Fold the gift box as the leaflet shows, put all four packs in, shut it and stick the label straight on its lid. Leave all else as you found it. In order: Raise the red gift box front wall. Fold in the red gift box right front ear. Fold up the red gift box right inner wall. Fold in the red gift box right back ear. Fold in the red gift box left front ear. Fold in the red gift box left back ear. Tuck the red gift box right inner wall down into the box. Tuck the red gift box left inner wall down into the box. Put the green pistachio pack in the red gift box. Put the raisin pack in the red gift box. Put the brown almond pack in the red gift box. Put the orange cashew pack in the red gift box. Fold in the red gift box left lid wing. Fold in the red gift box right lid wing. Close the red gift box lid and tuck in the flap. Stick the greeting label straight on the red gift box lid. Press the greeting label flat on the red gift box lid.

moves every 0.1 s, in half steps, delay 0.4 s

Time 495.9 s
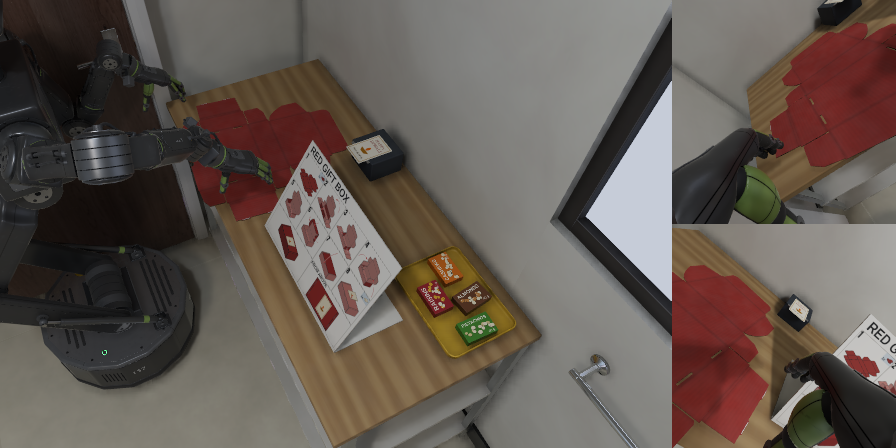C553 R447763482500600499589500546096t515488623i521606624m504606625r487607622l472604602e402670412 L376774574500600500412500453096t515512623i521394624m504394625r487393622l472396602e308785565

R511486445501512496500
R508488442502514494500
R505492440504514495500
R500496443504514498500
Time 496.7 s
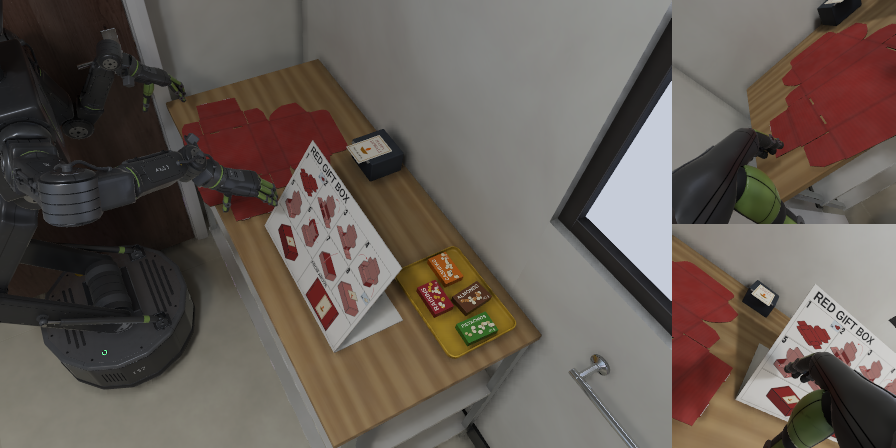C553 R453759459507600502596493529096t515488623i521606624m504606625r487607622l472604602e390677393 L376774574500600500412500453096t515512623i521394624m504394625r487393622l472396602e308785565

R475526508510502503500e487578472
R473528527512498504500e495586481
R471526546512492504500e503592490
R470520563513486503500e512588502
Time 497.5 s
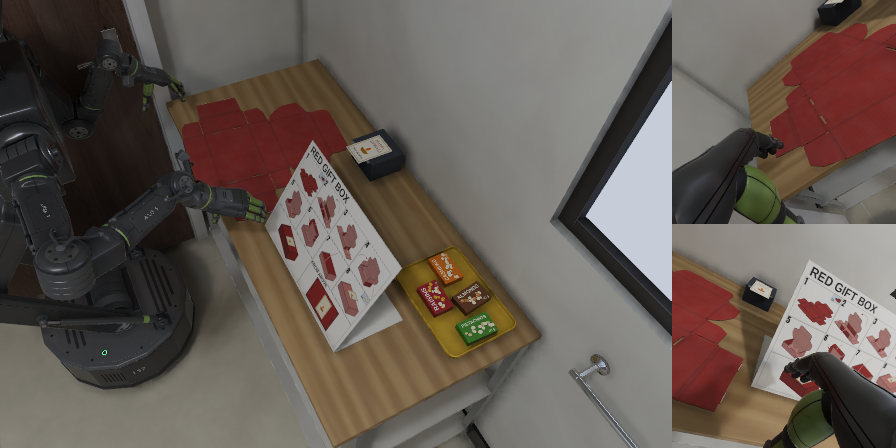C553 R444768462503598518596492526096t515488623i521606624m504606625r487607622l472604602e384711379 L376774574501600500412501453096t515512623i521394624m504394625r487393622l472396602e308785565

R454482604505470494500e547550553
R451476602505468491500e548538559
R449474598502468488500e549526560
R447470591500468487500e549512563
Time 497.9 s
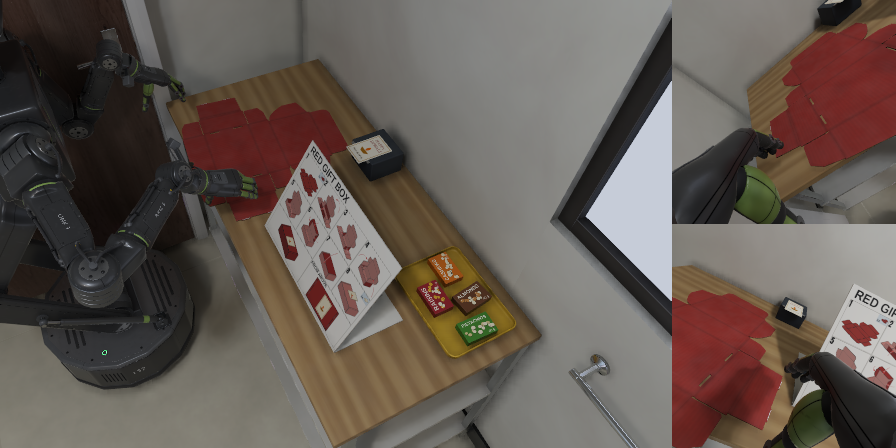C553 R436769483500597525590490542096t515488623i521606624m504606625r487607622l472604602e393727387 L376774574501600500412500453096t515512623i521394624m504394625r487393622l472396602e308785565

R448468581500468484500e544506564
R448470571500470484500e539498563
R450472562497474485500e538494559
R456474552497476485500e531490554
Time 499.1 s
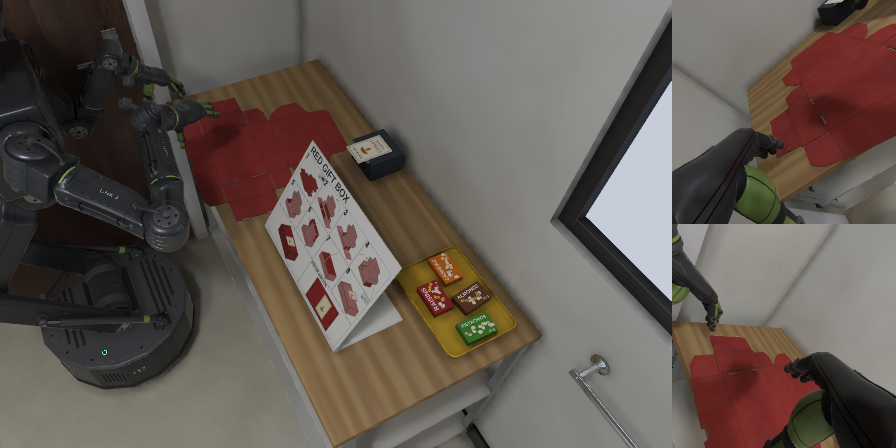C553 R410755526512596524548473583096t515488623i521606624m504606625r487607622l472604602e416729422 L376774574501600500412500453096t515512623i521394624m504394625r487393622l472396602e308785565

hold
hold
hold
hold
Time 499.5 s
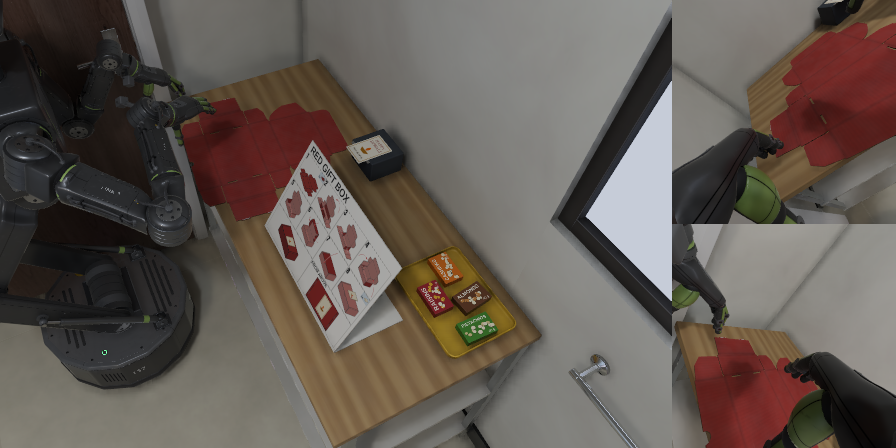C553 R409755527513596524546473584096t515488623i521606624m504606625r487607622l472604602e417728424 L376774574500600500412500453096t515512623i521394624m504394625r487393622l472396602e308785565

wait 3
B500496499
B501486496
R498498496 B502471491
R503498490 B503458488
B504451486
B504451485
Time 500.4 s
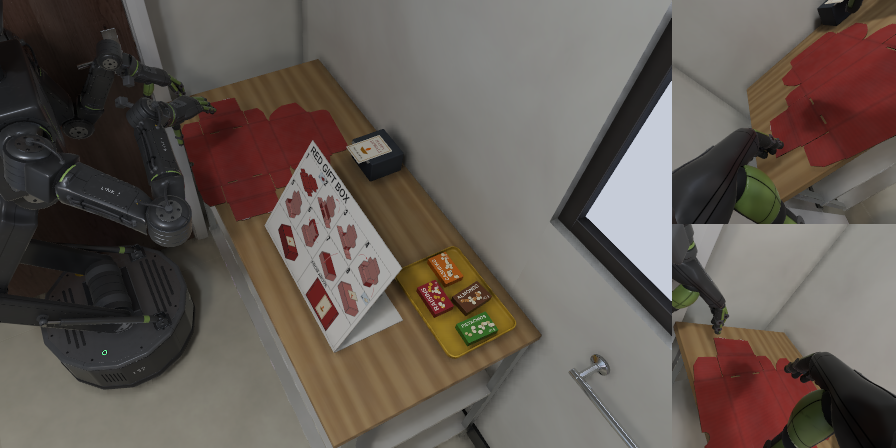C553 R409754526514596524546473584096t515488623i521606624m504606625r487607622l472604602e418729421 L377774574501600500411500454096t515512623i521394624m504394625r487393622l472396602e310785563

B503456487
B502467490
B501481494
hold
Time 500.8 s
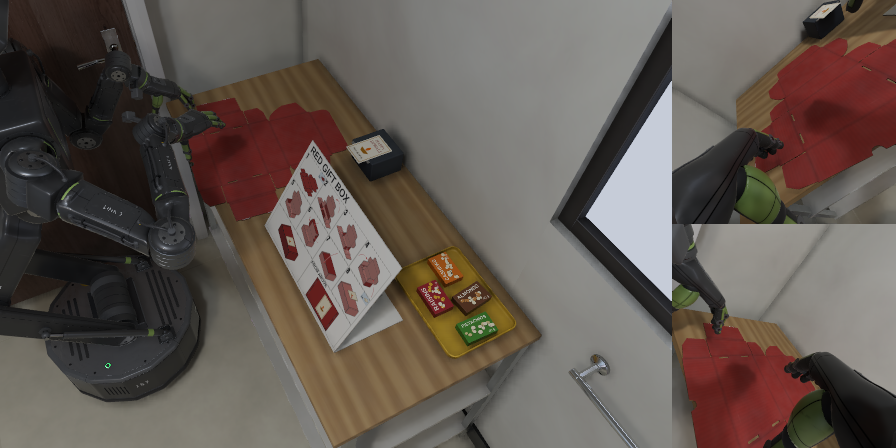C553 R421755505514596524550472582096t515488623i521606624m504606625r487607622l472604602e425728399 L390774554500600500410500457096t515512623i521394624m504394625r487393622l472396602e323785546

hold
hold
hold
hold
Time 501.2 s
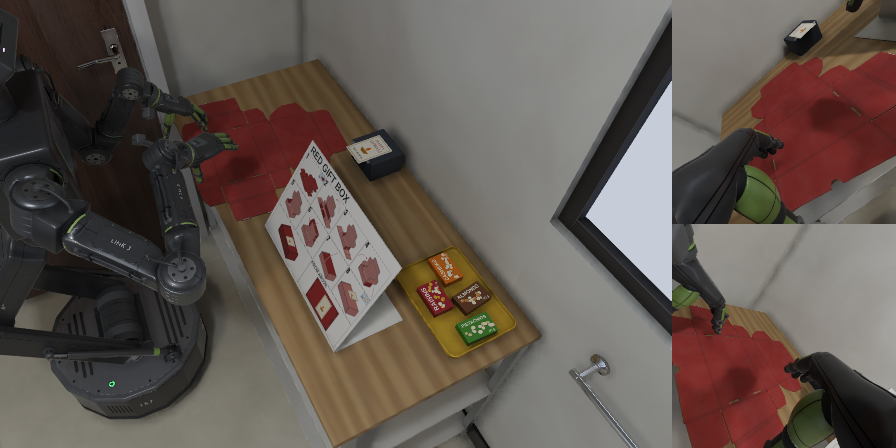C553 R428754491515596524552472581096t515488623i521606624m504606625r487607622l472604602e429729390 L398774541500600500409500459096t515512623i521394624m504394625r487393622l472396602e329785537

hold
hold
hold
hold
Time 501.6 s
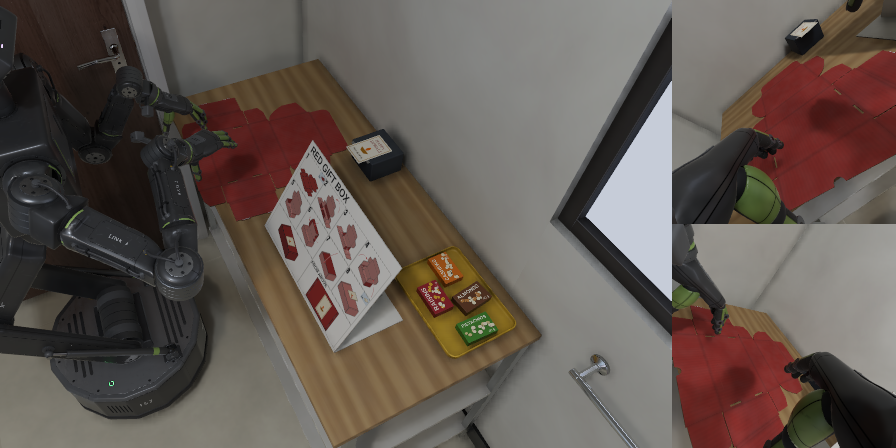C553 R427754493515596523552472581096t515488623i521606624m504606625r487607622l472604602e428728389 L397774543501600500409500459096t515512623i521394624m504394625r487393622l472396602e329785538

R509528515496504502500t500510501i500490501m500489500r500489500l500492504 L518496512500526500500t500498501i500501500m500501500r500504500l500503501e502486545
R521558528493508505500t500512501i500488501m500488500r500488500l500491505 L538492523500550500500t500489503i500505502m500503501e508476570
R526570534493508505500t500513501i500487500m500488500r500489500 L546490532500558500500t500496501i500502501m500502500
R525564530492508504500t500512500i500489500m500488500r500488500l501493503 L547490530498560499500t500499500i500502501m500503500
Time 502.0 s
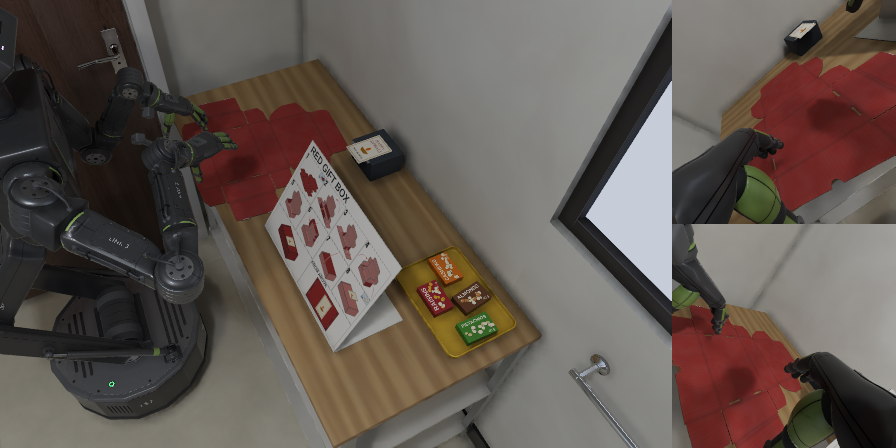C553 R427754492515596523552472581096t515488623i521606624m504606625r487607622l472604602e428729389 L398774542500600500409500459096t515512623i521394624m504394625r487393622l472396602e329785537

R513538516t500512500i500488500m500488500r500488500l501491503 L545490526498560499500t500503499l500499500e522464559
R502510504t500512500i500488500m500488500r500488500l501490502 L545488526498560499500e521456566
Rt500501500i500499500m500499500r500494500l500492501 L544488528498558499500
R497498497t500508500i500497500m500498500r500494500l500493500 L544490528498558499500t500501500l500501501
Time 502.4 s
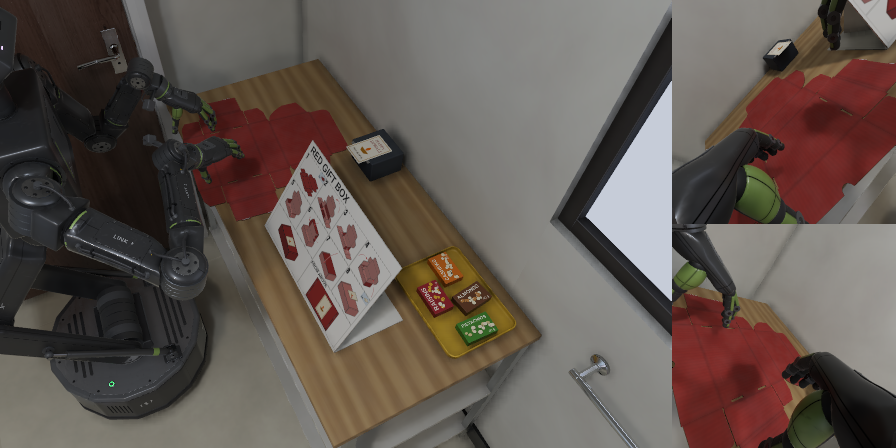C553 R432767498513598518557478579076t515501624i521591625m504593625r488594622l472596607e429735396 L406773547500600500400500493094t515506625i521397625m504396626r488397622l472399603e333780551

Rt500503500i500496500m500495500r500496500l500497500 L545490526500558497500
Ri500495500m500495500l500496500 L547490528500558497500
Ri500499500m500498500 L545490526500560500500
Rt501512498i500495499m500498499r500499500 L542490524500556500500e554434528
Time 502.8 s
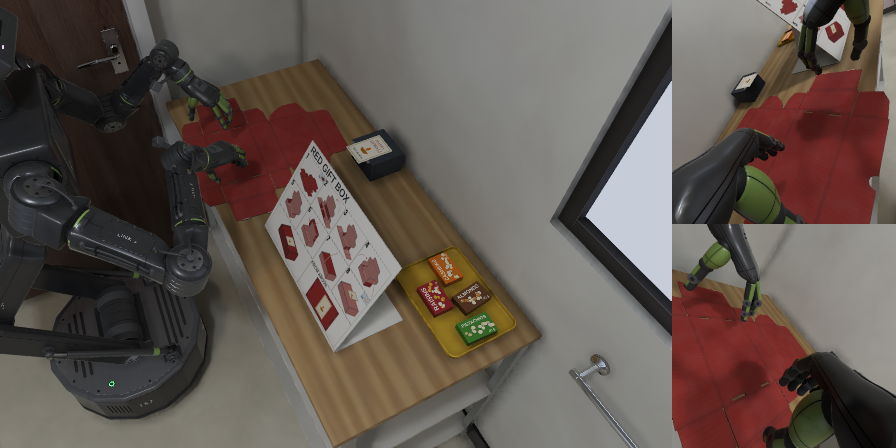C553 R433770499513598516558479579056t515511625i521582625m504583625r488581622l473584609e429736397 L416771553499600500407500538095t515508624i521398626m504398625r487397622l472398603e340770562

Rt500502500i500499500m500498500 L524492514500534497500e531454522
Rt500506499i500495499m500497499 L505496507
Rt499496500i500502500m500499500
Rt500497500
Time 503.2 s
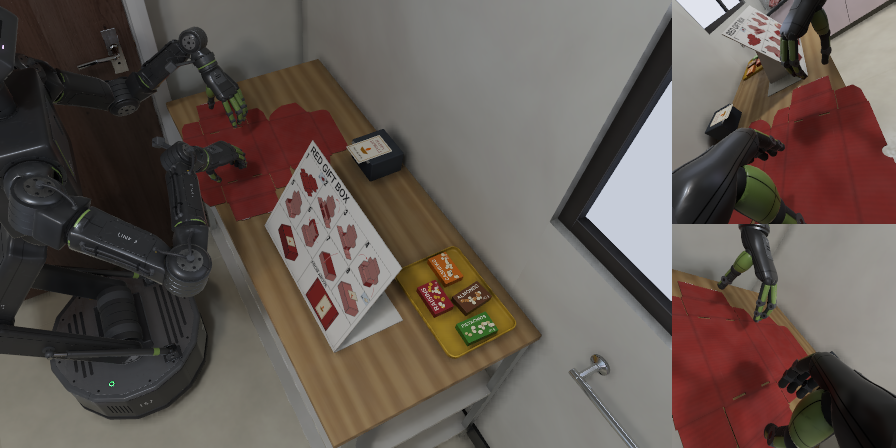C553 R433770499513598516558479579047t515516625i521577625m504579625r488577622l473579609e429736397 L427769559499600499433500574096t515509624i521398626m504398625r487397622l472399604e352757568

hold
hold
R500498500
hold
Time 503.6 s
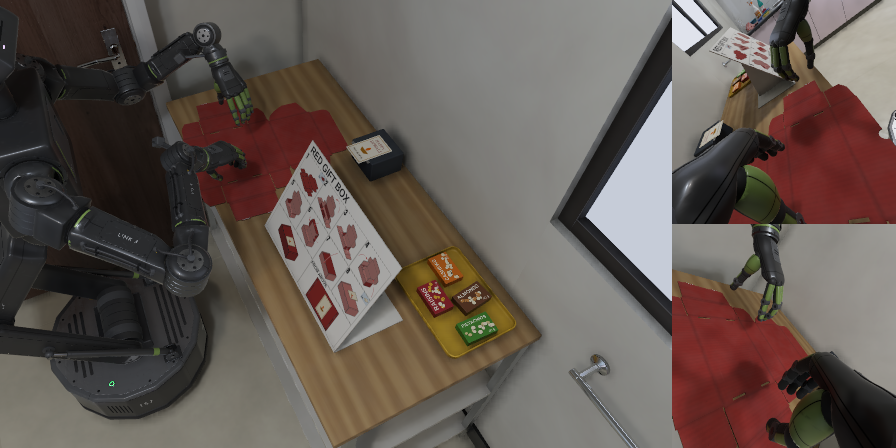C553 R433770499513598516558479579040t515520624i521575625m504576625r488577622l473579609e429736397 L429769560500600499441501581096t515509624i521398626m504398625r487397622l472399604e353755569

L498498499
hold
hold
Le508502493
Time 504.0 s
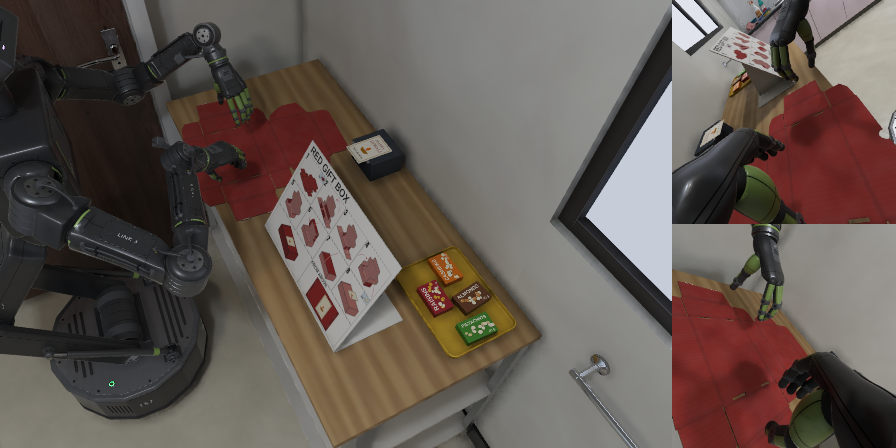C553 R433770499513598516558479579043t515518624i521577625m504576625r488577622l473579609e429736397 L429769560500600499440501580096t515509624i521398626m504398625r487397622l472399604e353755569

Le516508480
Le519514469
Le521514468
L498498499502500501500
L498498499
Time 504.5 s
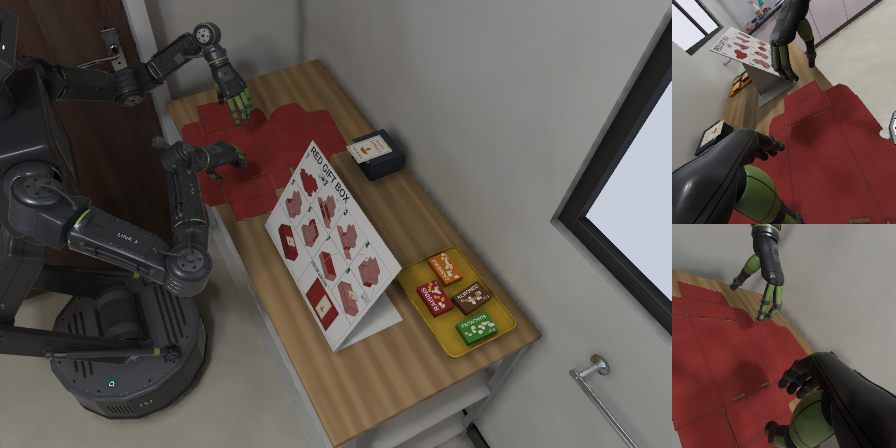C553 R433770499513598516558479579043t515518624i521577625m504576625r488577622l473579609e429736397 L429769560500600499440501580096t515509624i521398626m504398625r487397622l472399604e354756567

hold
R498498499
hold
L498500499
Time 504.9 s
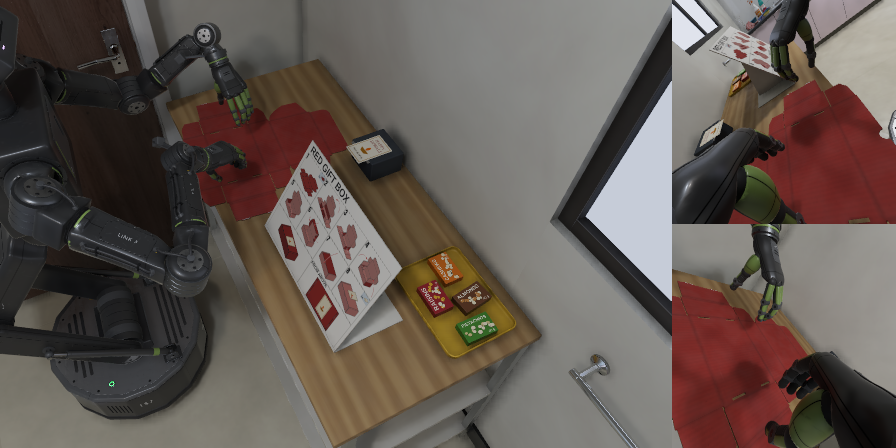C553 R433770499512598516558479579043t515518624i521577625m504576625r488577622l473579609e429736397 L429769560500600500440500580096t515509624i521398626m504398625r487397622l472399604e357758563

R479508506505504497500 L498518499e491504505
R455520518509510492500 L498540499500502500500e481508508
R440526526512512489500 L500554497e480514502
R440526526513512487500 L498556499
R441526525512512489500 L498556499
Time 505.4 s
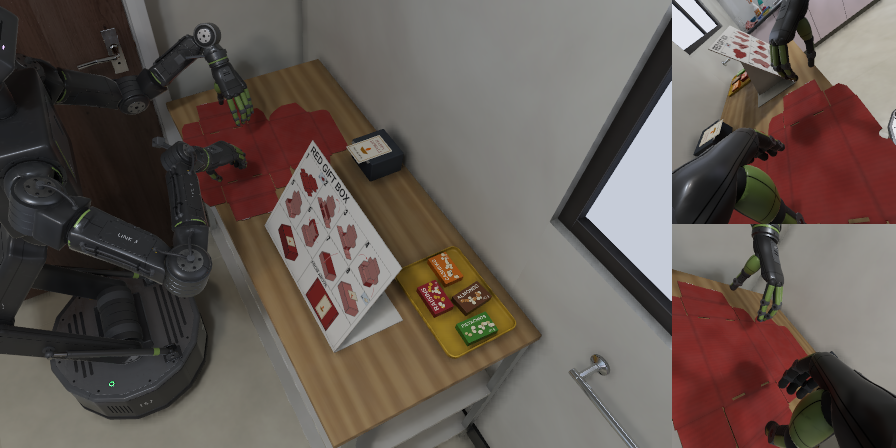C553 R432771499514597518559478578043t515518624i521577625m504576625r488577622l473579609e428738398 L429771560500600500440500580096t515509624i521398626m504398625r487397622l472399604e356759564

R441526525513510490500 L500554497500502500500
R441526525514510489500e470554547 L501544496
R443528523513512487500e467552550 L499530494
R441526525512512489500e460552553 L498522496
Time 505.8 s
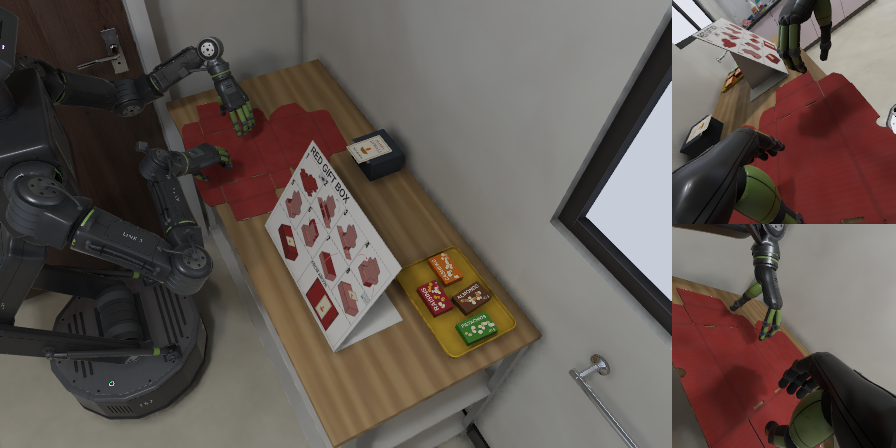C553 R420777506524594524563466570043t515518624i521577625m504576625r488577622l473579609e424750407 L429783560500600500441500581096t515509624i521398626m504398625r487397622l472399604e352762563

R443524523512512489500e455548549 L500522497
R462516515509508492500 L501522496
R485506506 L501522496
L498522496
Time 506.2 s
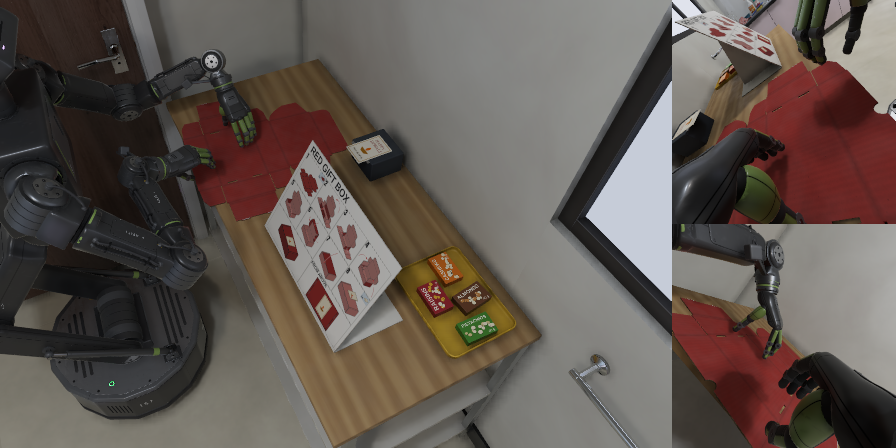C553 R408783512534589530566455560043t515518624i521577625m504576625r488577622l473579609e417762418 L429791559499600500442500581096t515509624i521398626m504398625r487397622l472399604e350765562

hold
L497518497502500504500m499498501
hold
Lt500498501m499497502
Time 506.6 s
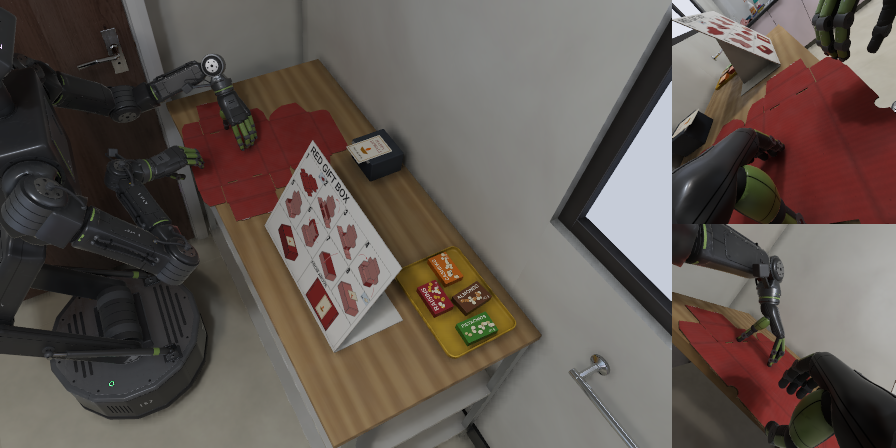C553 R403785514538587532566450556043t515518624i521577625m504576625r488577622l473579609e412766423 L430794559502600499442502581096t515509624i521398626m505399624r487397622l472399604e350765561

hold
R502506501501500498500 Lm499496502
R501526506504500495500 Lt501498501
R499544507506500492500 Lm499495501
R498550509509498492500 Lt501497501
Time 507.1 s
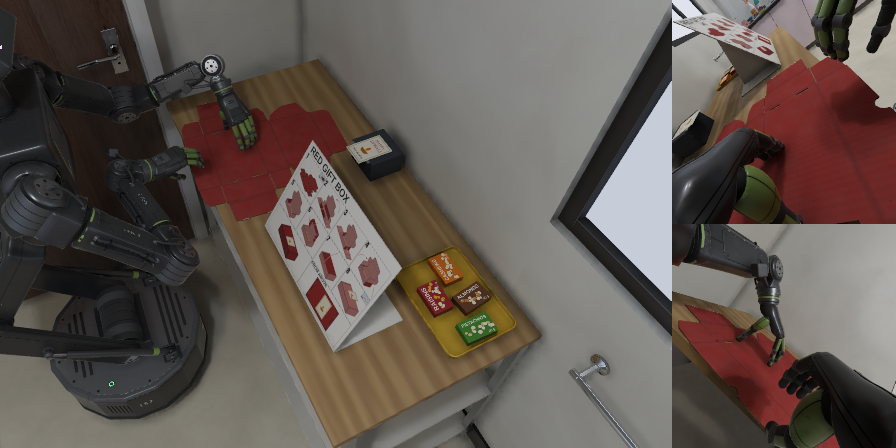C553 R403785514538587532566450556043t515518624i521577625m504576625r488577622l473579609e412766422 L430794559502600498442503581096t515510624i521398626m504400625r487397622l472399604e349765561

R502544510508498493500e491508498 Lm499495501
R514522511
R524504512 Lm499494501
R525498510
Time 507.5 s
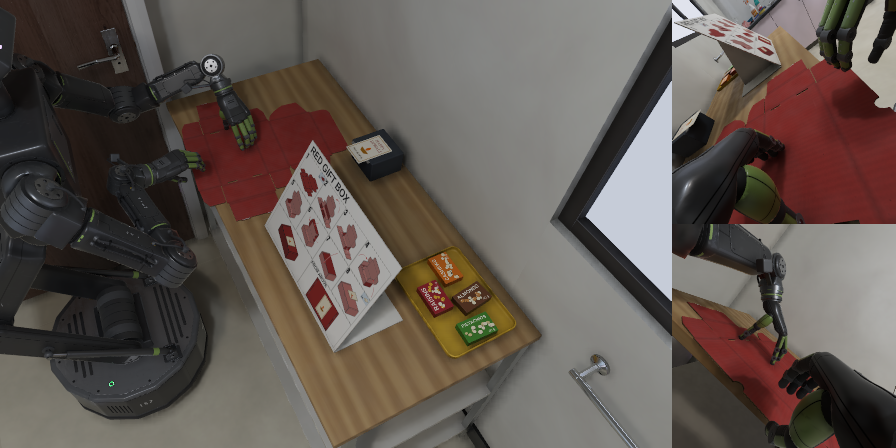C553 R403792515542584535563445555043t515518624i521577625m504576625r488577622l473579609e409769421 L430794559502600498442503581096t515509624i521398626m504399625r487397622l472399604e349765561

R525498510
R525500510
R521494509499502502500 Lm498493501
R512478504497502503500 Lm498493500
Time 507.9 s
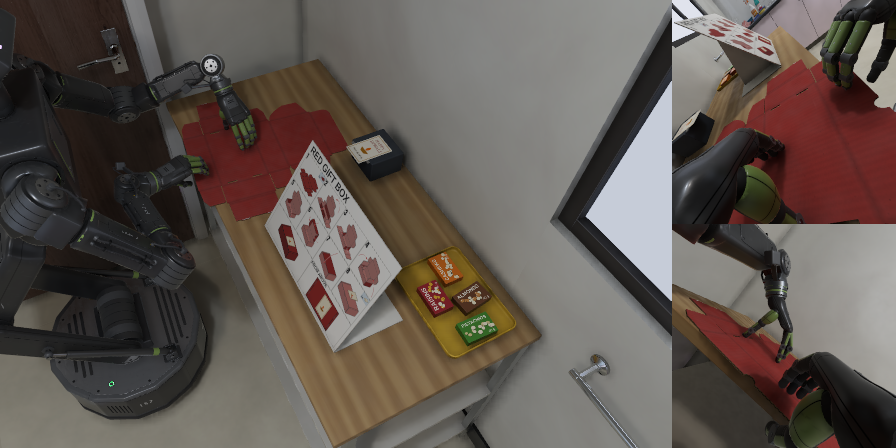C553 R406796518544582538562442554043t515518624i521577625m504576625r488577622l473579609e410768421 L430794559502600498442503581095t515509624i521398626m504399625r487397622l472399604e349765561

R510460503494504508500e513484518
R521450506489508514500t499502500e519478528
R531444512485512519500e521474538
R542448518482512522500t500506500e520468542 L498520496
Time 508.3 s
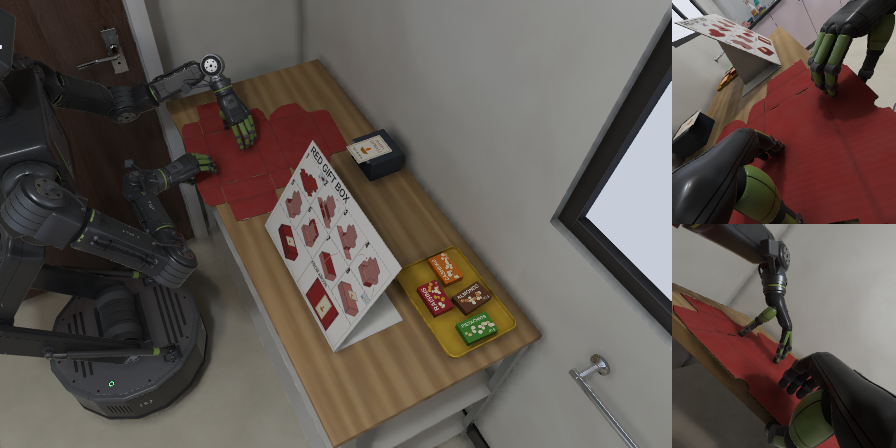C553 R410795520543583537563444554045t515516624i521577625m504576625r488577622l473579609e412767422 L430793559502600498442503581095t515509624i521398626m504399626r487397622l472399604e349766561

R551456523480512525500t501508500e520466542
R560470525481512526500t502510500e519466541 Lt500499500m500495500
R562482525483512525500t502511500 Lm501495500
R561496523486510520500t502512499 Lt499500500m502496500
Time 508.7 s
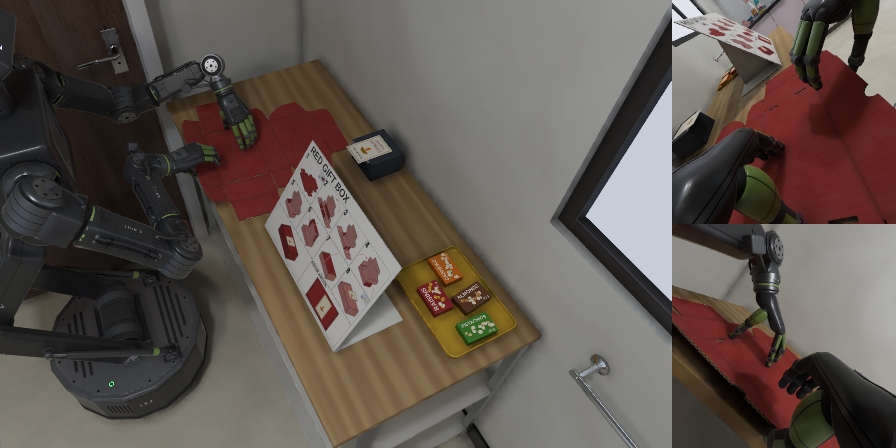C553 R415786521535590526572456554050t514511624i521577625m504576625r488577622l473579609e416761429 L430793559502600499442502581095t515508624i521398626m503397625r487397622l472399604e350765561

R555508521490510515500t502512499 Lt499500500m503498501
R546514516494510511500t502512499 Lt499501500
R532516511498506506500t502511499 Lm504499501
R517510504499502502500
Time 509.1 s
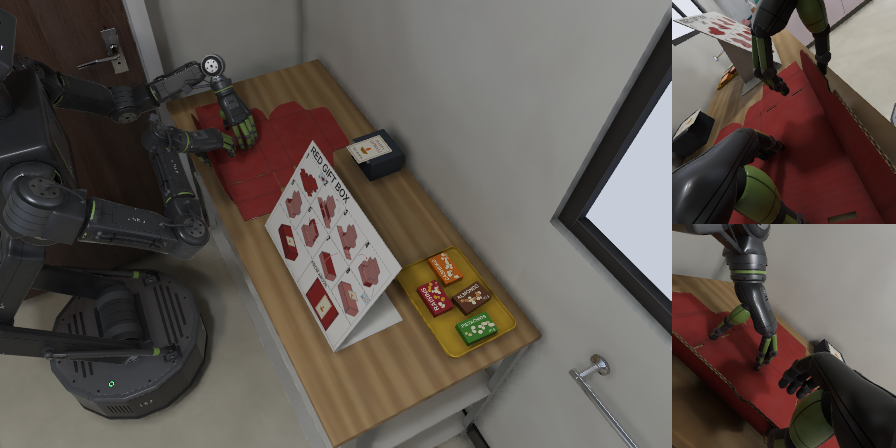C553 R426782525519598511583478552049t514513625i521577625m504576625r488577622l473579609e419755436 L430794559502600499441502581096t516507624i521398626m501395625r487397622l472399604e350766561

Lm504500501
Rt502508499 Lt498502500
Lm504501501
R498500490500500500500t502507499 Li500498500m503500501
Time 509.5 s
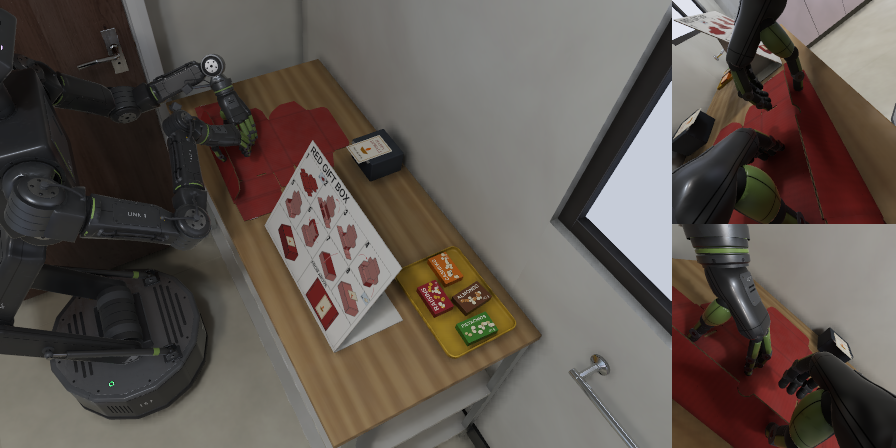C553 R434784528512599507587486548043t515518624i521577625m504576625r488577622l473579609e419754439 L430794559502600499441502581096t516507625i521398626m502395625r487397622l472399604e350766561

R486502463499498502500 Lt499496501i500501500m501502501
R475504439497494503500 Lt499493502
R471504428496494505500t499502500e509506438
R471504428495494506500t498500500 Lm501503501
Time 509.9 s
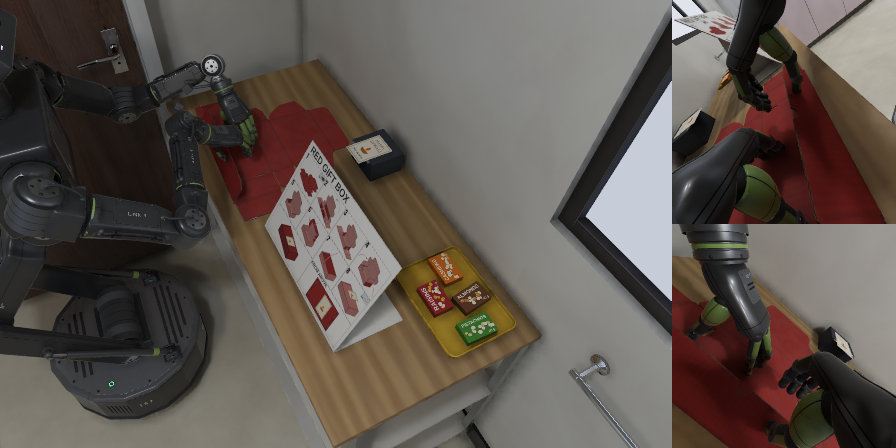C553 R434784528512599506586487548042t515519624i521577625m504576625r488577622l473579609e419754438 L431794559502600499441502581096t516508624i521398626m503395625r487397622l472399604e350766561

R470504429495492506500t498499500
R468504431495492506500t498497500
R467502432495494506500t499495500
R467502432495494506500
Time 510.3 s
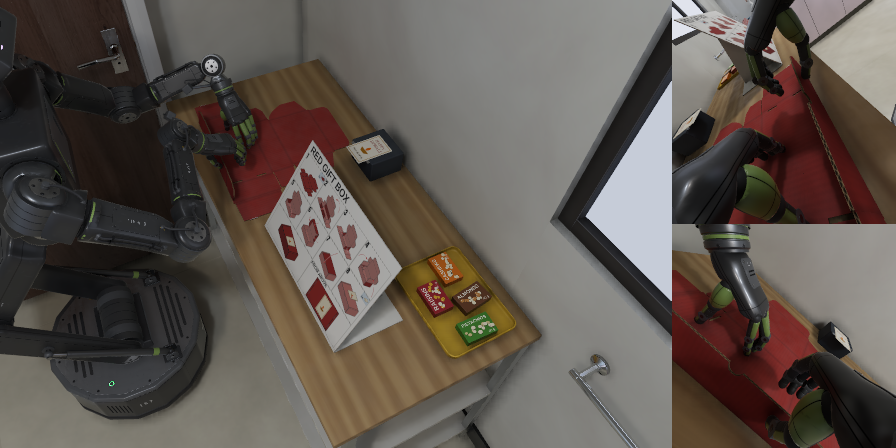C553 R428784516509599505585489552038t517523624i521577625m504576625r488577622l473579609e421756427 L430794559502600499441502581093t516506625i521402626m503395625r487397622l472399604e350765561

R468500431495492506500 Lt499495501
R470504435495492506500t500498500
R474512446496494505500i500499500e496496448 Lt499496501
R483520463496496505500
